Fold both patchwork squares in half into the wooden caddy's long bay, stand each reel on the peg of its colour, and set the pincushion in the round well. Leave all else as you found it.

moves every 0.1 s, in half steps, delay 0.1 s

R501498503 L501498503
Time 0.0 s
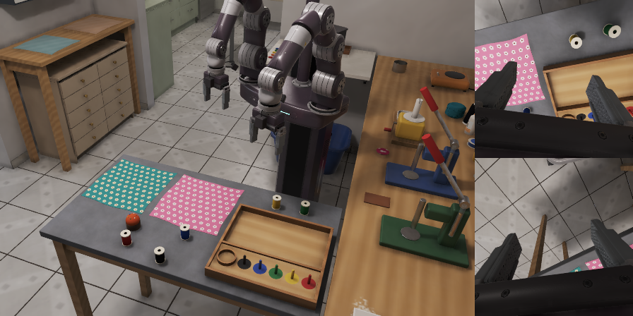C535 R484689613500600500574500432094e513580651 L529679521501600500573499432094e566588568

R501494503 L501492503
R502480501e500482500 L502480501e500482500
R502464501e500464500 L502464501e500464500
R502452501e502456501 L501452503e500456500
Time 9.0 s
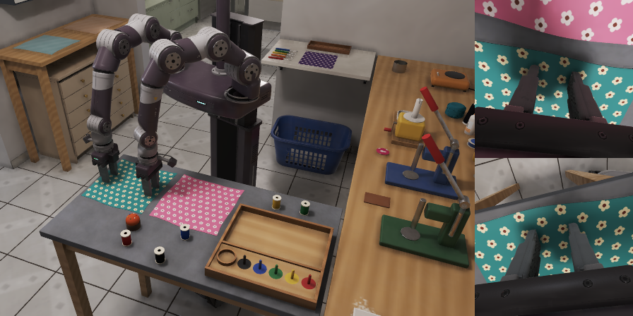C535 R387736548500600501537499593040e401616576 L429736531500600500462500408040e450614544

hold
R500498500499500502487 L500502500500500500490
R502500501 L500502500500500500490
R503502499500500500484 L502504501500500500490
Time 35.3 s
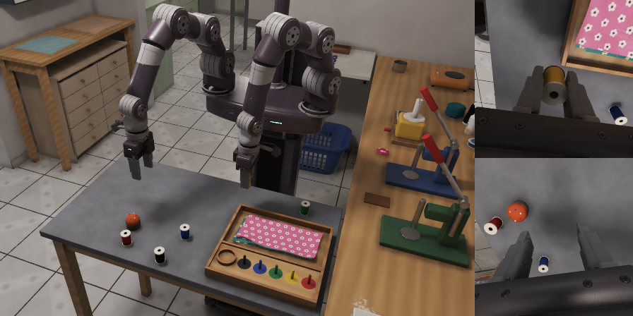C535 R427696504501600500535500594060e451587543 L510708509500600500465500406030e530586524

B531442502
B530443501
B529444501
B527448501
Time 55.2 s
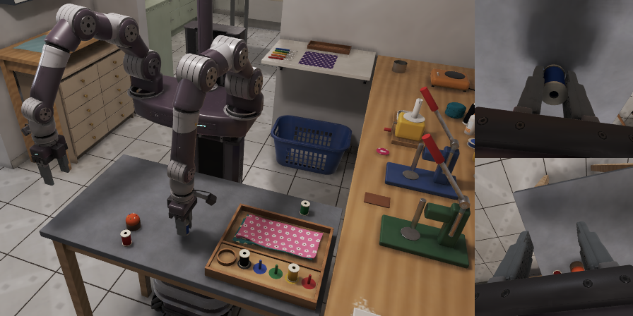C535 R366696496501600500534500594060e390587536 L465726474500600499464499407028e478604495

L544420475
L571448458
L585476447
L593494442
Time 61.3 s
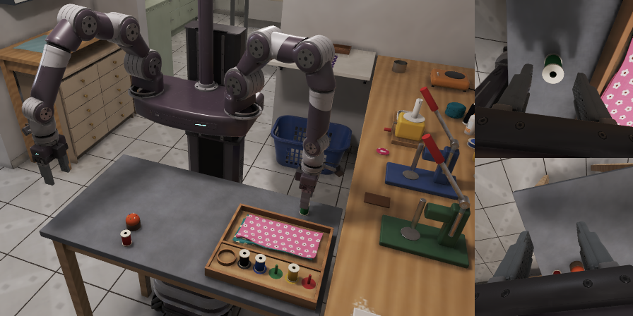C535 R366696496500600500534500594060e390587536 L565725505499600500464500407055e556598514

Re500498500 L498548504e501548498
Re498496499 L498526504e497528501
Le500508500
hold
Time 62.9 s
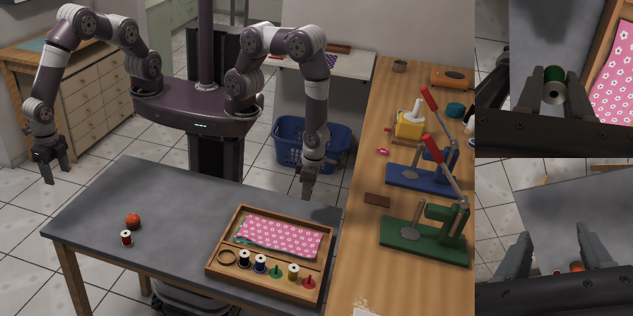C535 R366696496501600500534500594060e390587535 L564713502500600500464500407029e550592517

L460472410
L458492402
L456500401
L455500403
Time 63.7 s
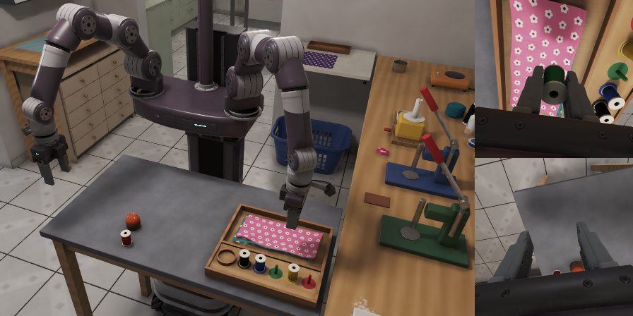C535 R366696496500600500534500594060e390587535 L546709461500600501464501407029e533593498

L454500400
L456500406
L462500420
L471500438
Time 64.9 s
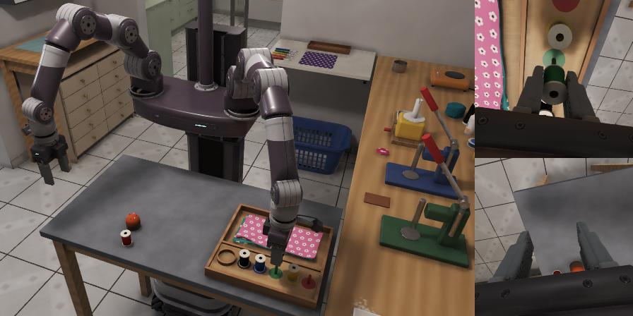C535 R366696496501600500534500594060e390587535 L533714433500600501464501407029e524608483

L499532502
L501532503
L500534504
L499534502
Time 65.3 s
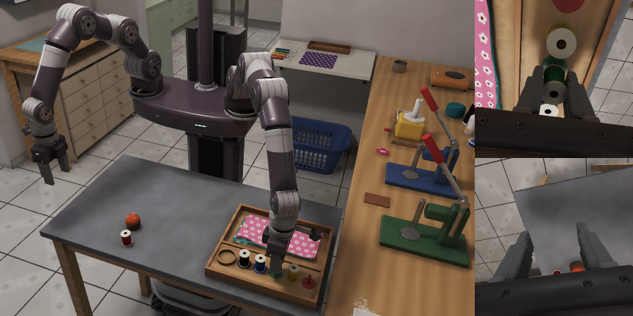C535 R366696496501600500534500594060e390587535 L534722433500600501464501407029e524614481

L499520502
hold
hold
hold
hold
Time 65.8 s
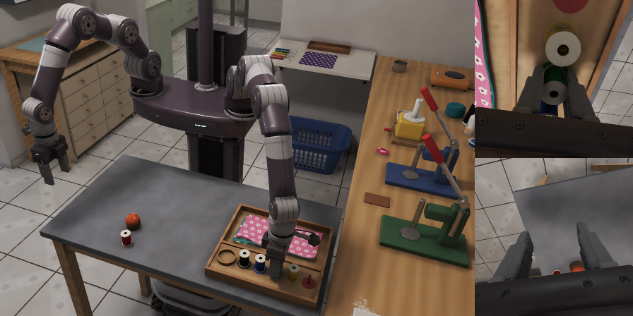C535 R366696496501600500534500594060e390587535 L533726434500600500464500407029e525618480

L499498502500500500521
hold
hold
hold
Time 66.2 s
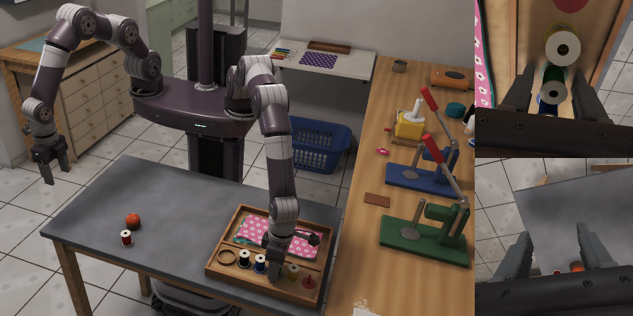C535 R366696496501600500534500594060e390587535 L533726433500600500464500407050e525618480

L501480503
L501448503
L487428504
L462426512
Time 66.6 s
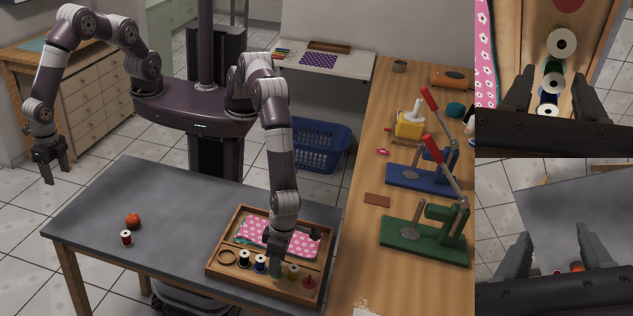C535 R366696496500600500534500594060e390587535 L533719433500600500464500407050e524614481

L437442522500500500505
L414474528
L403496531
L400502532
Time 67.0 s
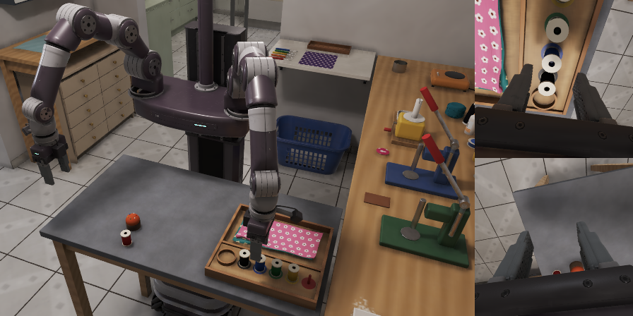C535 R366696496501600500534500594060e390587535 L518710438501600500464500407055e516602485

L400502532
L401502535
L400502532
L400502532
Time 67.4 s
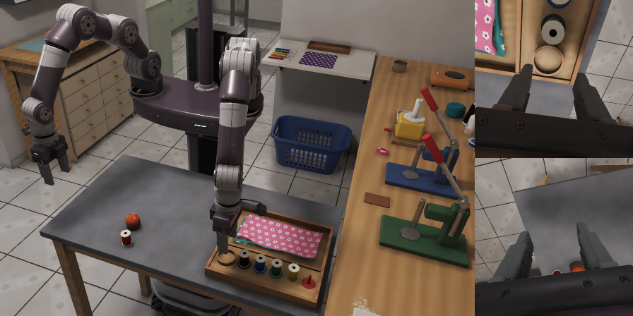C535 R366696496501600500534500594060e390587535 L496710444501600500464500407055e503599488

L400504532
L400502532
L400502532
L402502533
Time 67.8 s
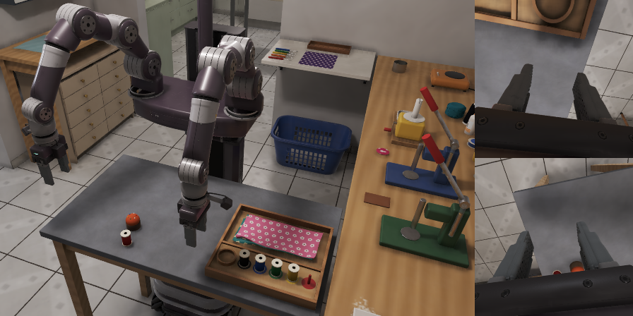C535 R366696496501600500534500594060e390587535 L474711451501600500464500407055e490599491

L400502532
L400504532
L400504532501500503500
L400502532
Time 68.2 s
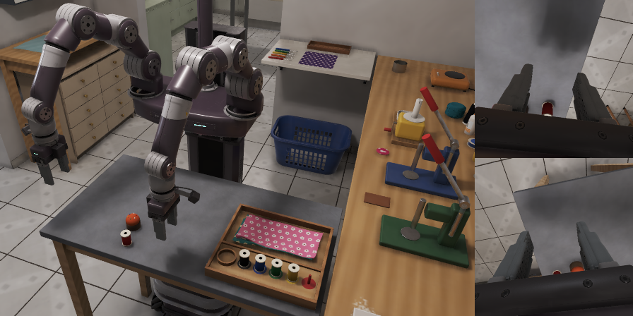C535 R366696496501600500534500594060e390587535 L452712458501600500464500407055e477601495

L401502531
L403504531
L411502529
L427502524
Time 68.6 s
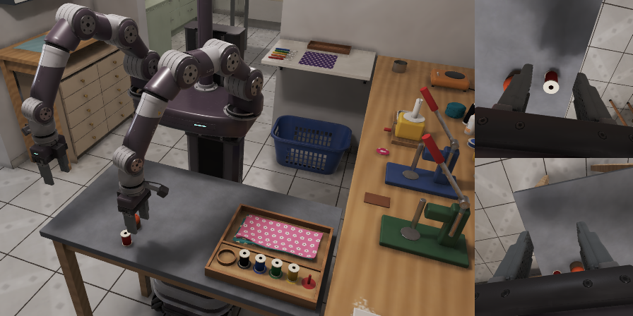C535 R366696496501600500534500594060e390587535 L431713464501600500464500407055e465606500

L453502517
L482500509
L498498504
hold
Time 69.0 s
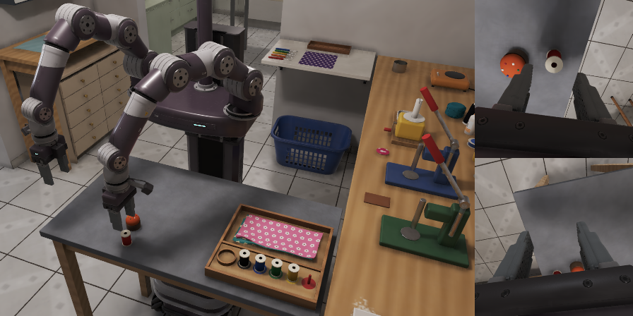C535 R366696496501600500534500594060e390587535 L422713467500600500464500407055e459609502

hold
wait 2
L504500500
hold
hold
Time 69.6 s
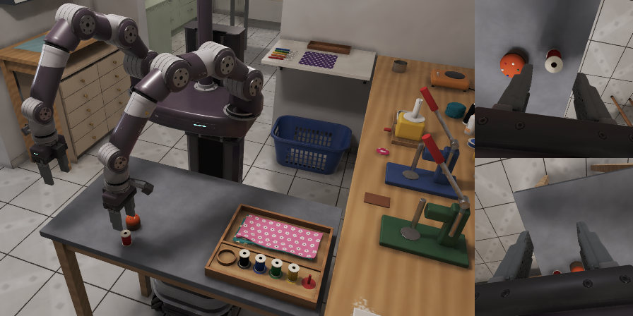C535 R366696496501600500534500594060e390587535 L422713466500600500464500407055e459609502

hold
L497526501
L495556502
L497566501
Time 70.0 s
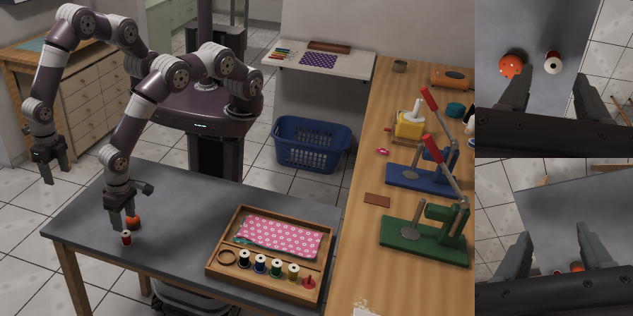C535 R366696496501600500534500594060e390587535 L422716466500600500464500407055e458611502

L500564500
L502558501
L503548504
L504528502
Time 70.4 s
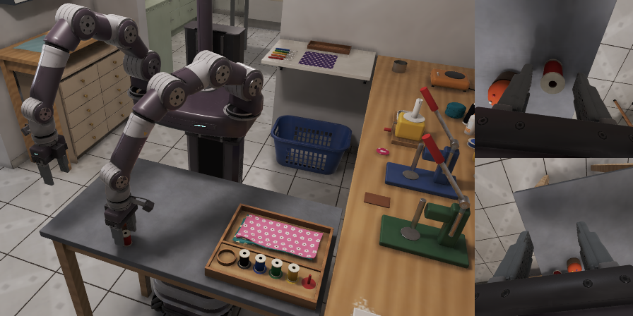C535 R366696496501600500534500594060e390587535 L421730466500600500464500407055e456623500

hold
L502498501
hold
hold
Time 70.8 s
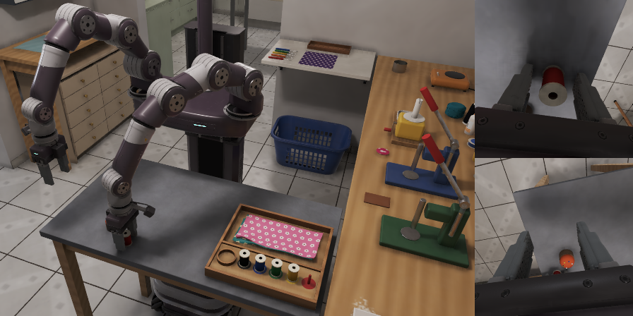C535 R366696496501600500534500594060e390587535 L421734466500600500464500407055e456626499

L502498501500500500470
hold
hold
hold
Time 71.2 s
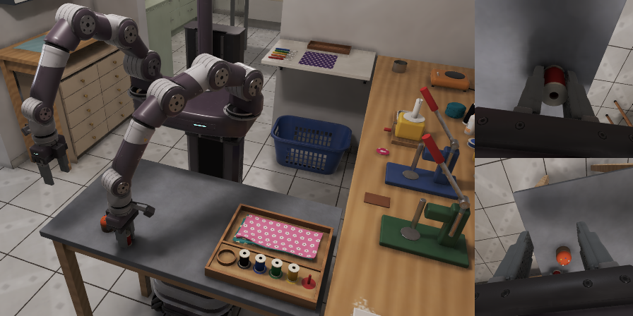C535 R366696496501600500534500594060e390587535 L421734466500600500464500407028e456626499

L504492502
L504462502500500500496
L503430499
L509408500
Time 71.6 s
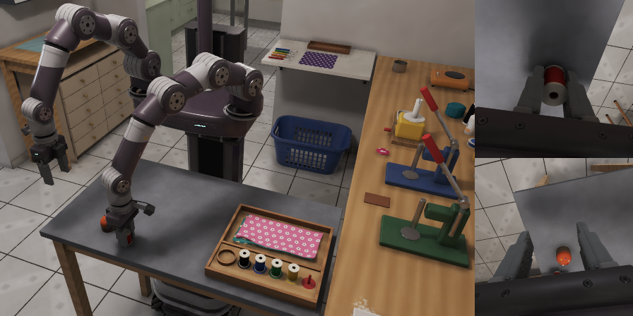C535 R366696496501600500534500594060e390587535 L421731466500600500464500407029e456623500

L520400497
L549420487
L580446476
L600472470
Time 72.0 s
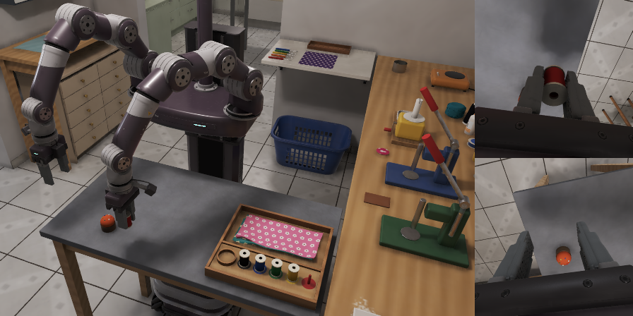C535 R366696496501600500534500594060e390587535 L426712465500600500464499407029e462607501

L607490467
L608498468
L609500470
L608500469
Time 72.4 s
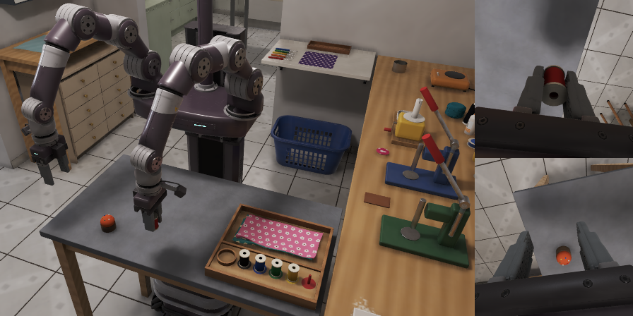C535 R366696496501600500534500594060e390587535 L445708459499600500464500407029e474600497

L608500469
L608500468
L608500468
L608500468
